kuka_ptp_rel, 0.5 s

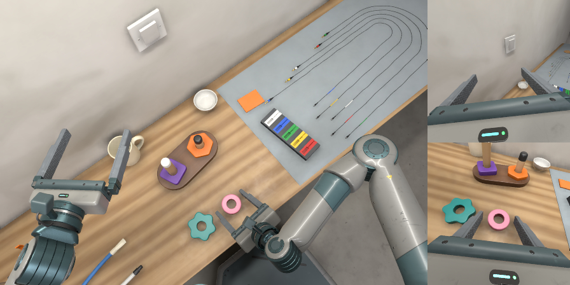R joints 77 -10 -101 136 -152 97 92, 334 222 18, 47 56 -68, 77 -64 1, 90. L joints 81 125 -42 144 83 -48 -136, 387 509 393, 95 9 -29, 10 -100 1, 128. Torso joints 573. Camera 205 177 961, 33 13 -94, 14 -99 -9

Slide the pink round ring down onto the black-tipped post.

R: PTP_REL {A1 0.08, A2 0.04, A3 0.20, A4 -0.07, A5 0.31, A6 -0.06, A7 -0.13}
R: GRIP(21.3)
